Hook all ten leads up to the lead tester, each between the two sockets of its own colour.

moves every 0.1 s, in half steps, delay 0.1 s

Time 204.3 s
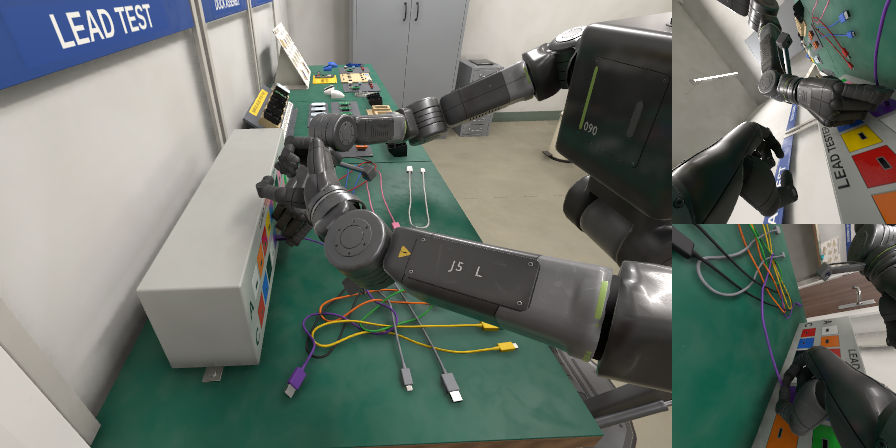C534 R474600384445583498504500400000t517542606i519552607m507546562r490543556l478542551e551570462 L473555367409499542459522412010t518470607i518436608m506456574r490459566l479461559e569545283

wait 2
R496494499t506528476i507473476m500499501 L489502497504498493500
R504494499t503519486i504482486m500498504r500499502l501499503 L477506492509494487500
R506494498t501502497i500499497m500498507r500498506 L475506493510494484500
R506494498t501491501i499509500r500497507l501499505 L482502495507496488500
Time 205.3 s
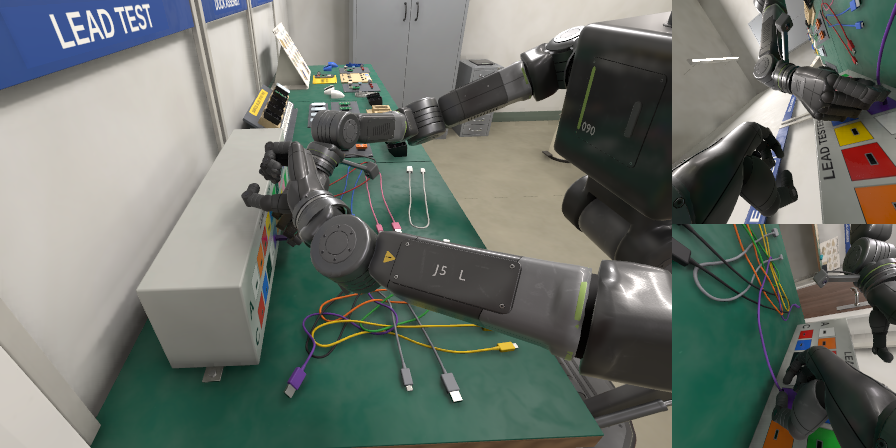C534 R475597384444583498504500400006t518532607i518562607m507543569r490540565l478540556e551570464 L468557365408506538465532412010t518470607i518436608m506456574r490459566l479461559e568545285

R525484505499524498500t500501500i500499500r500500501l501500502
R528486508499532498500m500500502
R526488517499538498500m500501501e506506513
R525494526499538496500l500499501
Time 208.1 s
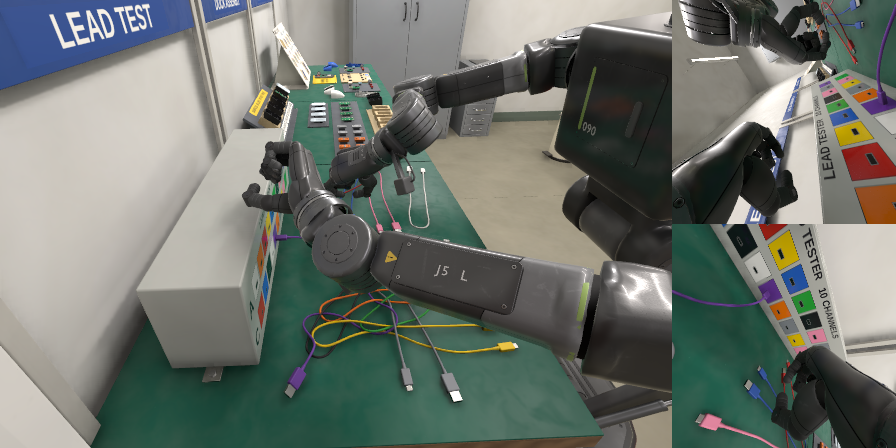C534 R505593414501588547400498504006t518532606i518563608m506544574r490540566l478539560e546556468 L468557365408506538466532412010t518470607i518436608m506456574r490459566l479461559e568546285

R528498483496530501500e479440467
R532496482498536501500e479420458
R534496481498540501500e484420453
R534496481498542501500e489430449
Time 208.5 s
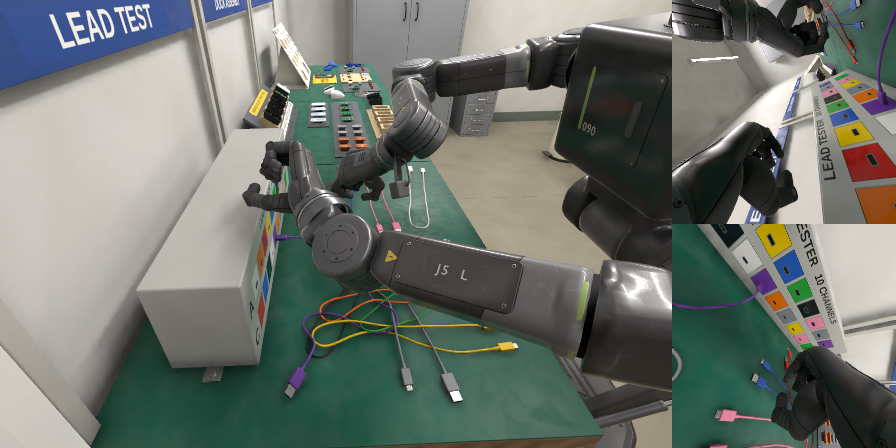C534 R510594411509589544403499523006t518532606i518563608m506544574r490540566l478539560e543545462 L468557365408506538466532412010t518470607i518436608m506456574r490459566l479461559e568546285

R534498481496540501500e493444450
R534496481496540501500e497454455
R535496483496540501500e499462456
R537498483498540501500e501466456
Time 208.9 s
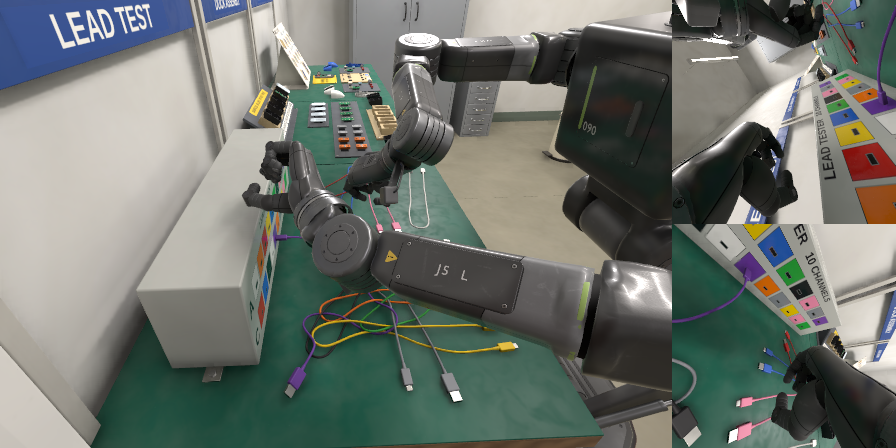C534 R517593407520590538413498550006t518532606i518563608m506544574r490540566l478539560e542533453 L468557365408506538465532412010t518470607i518436608m506456574r490459566l479461559e568545285

R534498481498540501500e502474460
R532498482496536501500e502482466
R529498485496534501500e503486474
R526498488498526499500e502492480
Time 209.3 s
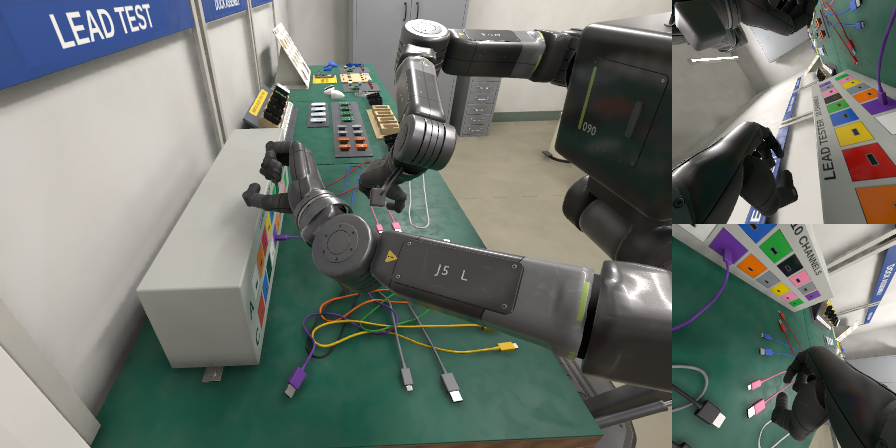C534 R524593403529591530430499571006t518532606i518563608m506544574r490540566l478539560e542528445 L468557365408506538466532412010t518470607i518436608m506456574r490459566l479461559e568546285

R519498492498520499500e502494485
hold
R504498499500504500500
R502498501
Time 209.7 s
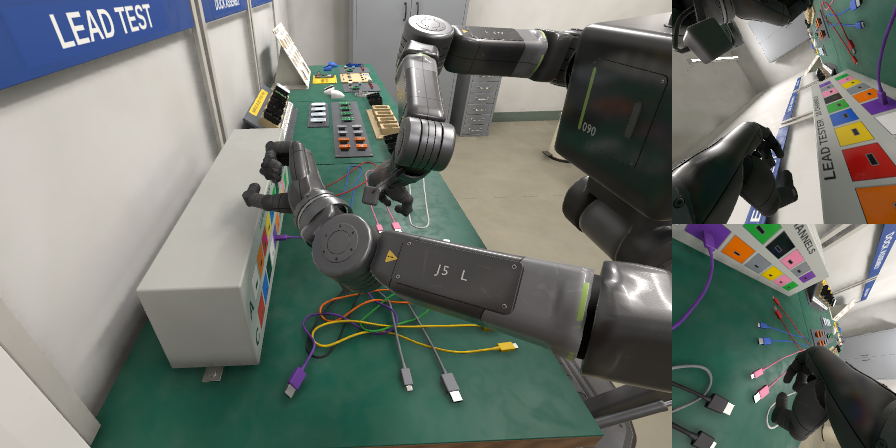C534 R527593401533591524440500580006t518532606i518563608m506544574r490540566l478539560e542526442 L468557365408506538466532412010t518470607i518436608m506456574r490459566l479461559e568546285

hold
hold
B500503500
B500512500
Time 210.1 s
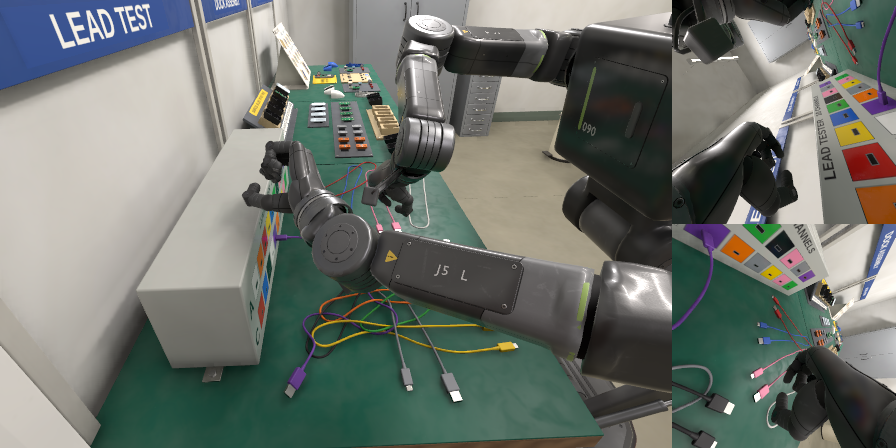C534 R527593401533591524441500581006t518532606i518563608m506544574r490540566l478539560e542526442 L468557365408506538465532412010t518470607i518436608m506456574r490459566l479461559e568546285

B500526500
B500539500
B499545501
B499543501
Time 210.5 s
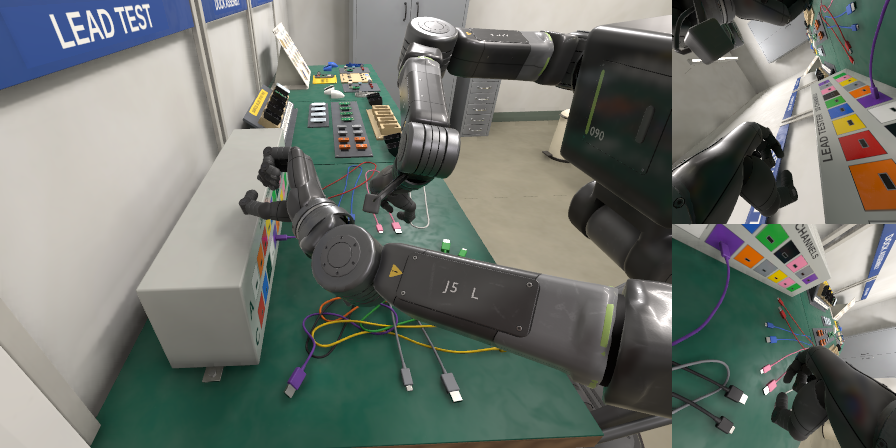C534 R528594392533591524441500581006t518532606i518563608m506544574r490540566l478539560e543526432 L468557357408506538465531412010t518470607i518436608m506456574r490459566l479461559e568546275

B500534501
B500519500
hold
hold
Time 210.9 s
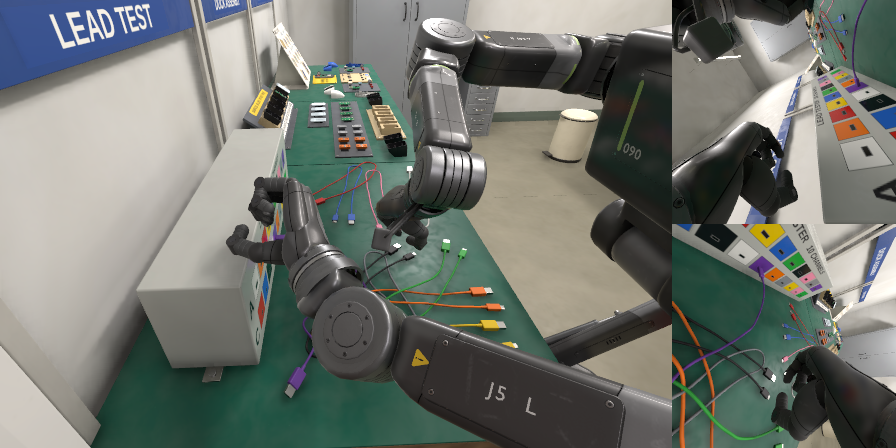C534 R529593375533591525440499580006t518532606i518563608m506544574r490540566l478539560e543526418 L469557339408505538466532412010t518470607i518436608m506456574r490459566l479461559e569546260

hold
hold
hold
hold
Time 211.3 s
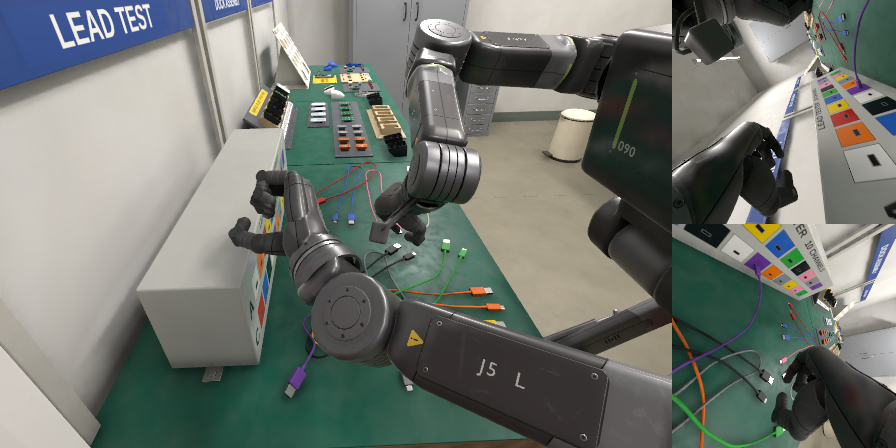C534 R529593377533591524441500580006t518532606i518563608m506544574r490540566l478539560e543526418 L469557342408506538466532412010t518470607i518436608m506456574r490459566l479461559e569546261

hold
hold
hold
hold
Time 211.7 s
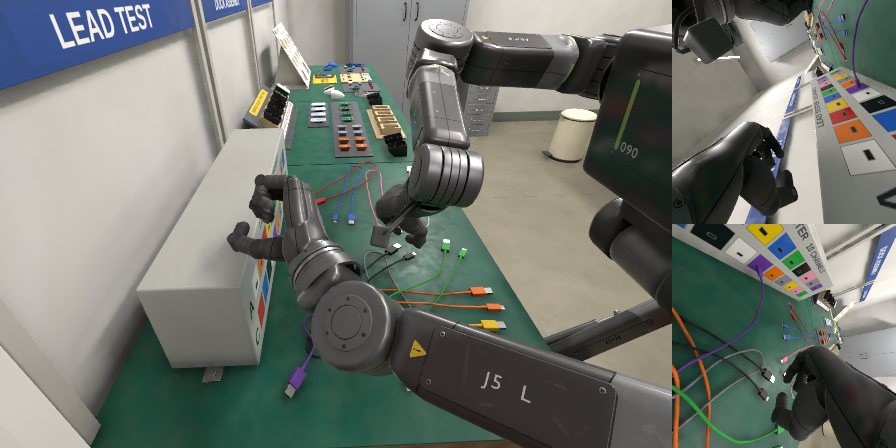C534 R529593376533591525441500580006t518532606i518563608m506544574r490540566l478539560e543526418 L469557341408506538466532412010t518470607i518436608m506456574r490459566l479461559e569546260

hold
R504522505500504500500e500504494
R503546510500508500500e500516492
R503556510500510500500e498530494
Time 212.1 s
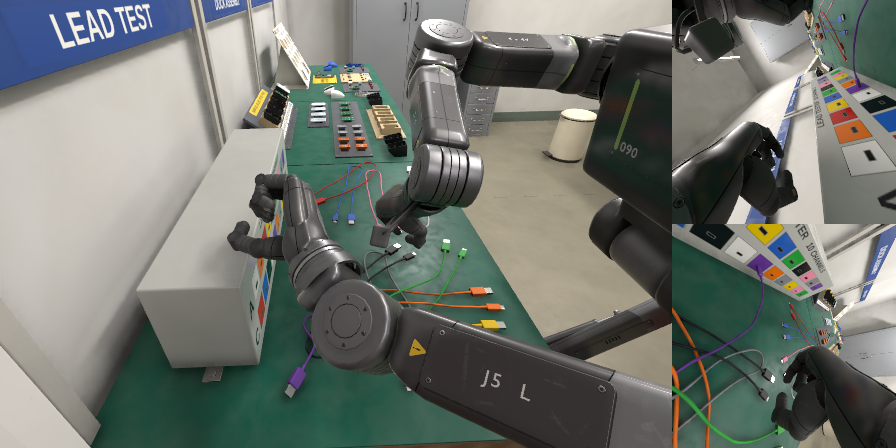C534 R529595376533591524441500581006t518532606i518563608m506544574r490540566l478539560e543526417 L469557341408506538466532412010t518470607i518436608m506456574r490459566l479461559e569546260

R502550508498508501500
R504538505498506501500
R501526504
R502518501
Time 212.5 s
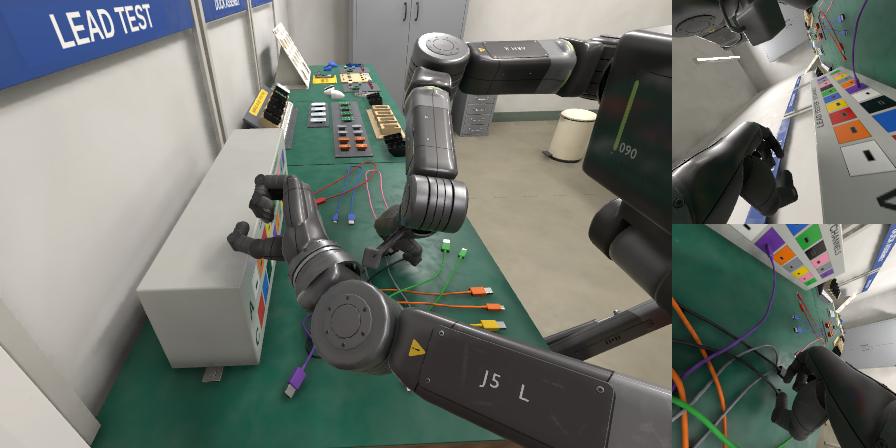C534 R529605378535591522446500584006t518532606i518563608m506544574r490540566l478539560e543532417 L469557341408506538466532412010t518470607i518436608m506456574r490459566l479461559e569546260

R502516501e501522498
R502516501i500500501
hold
Ri500501503
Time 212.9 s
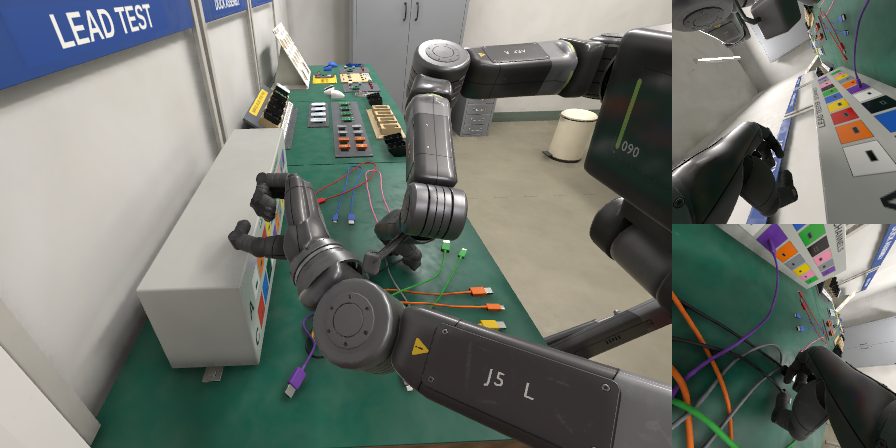C534 R529607378534591522447499584005t518532606i518561606m506544574r490540566l478539560e543534417 L469557341408505538466532412010t518470607i518436608m506456574r490459566l479461559e569545261

Ri499501504
Ri499502504
R495510497i499502505
R484504490i499503505e501522496
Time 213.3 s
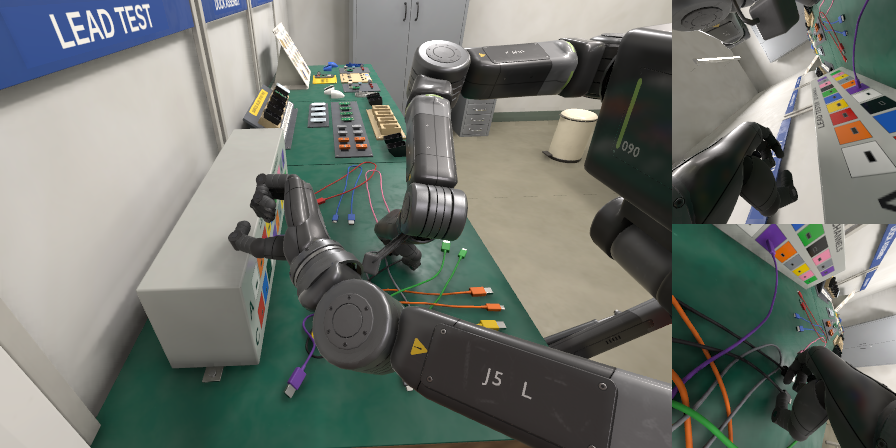C534 R529607378533592523447499585005t518532606i518560606m506544574r490540566l478539560e543534416 L469557341408506538466532412010t518470607i518436608m506456574r490459566l479461559e569546261

R478506490e500532494
R484514494i499504503e501534496
R494518500e502526499
R503518503
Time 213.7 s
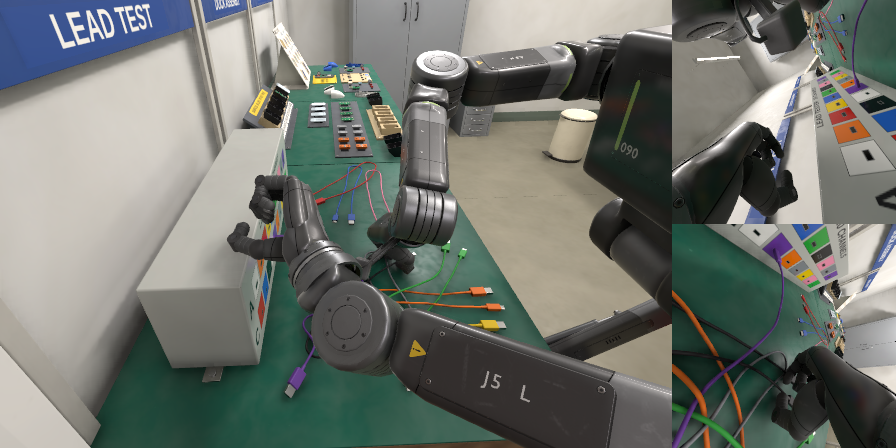C534 R525608376534591522446499584005t518532606i518561609m506544574r490540566l478539560e543539415 L469557341408506538466532412010t518470607i518436608m506456574r490459566l479461559e569546261

R508520506
R515520508i499504503e500504506
R520520511e499496504
R526518515e498494509
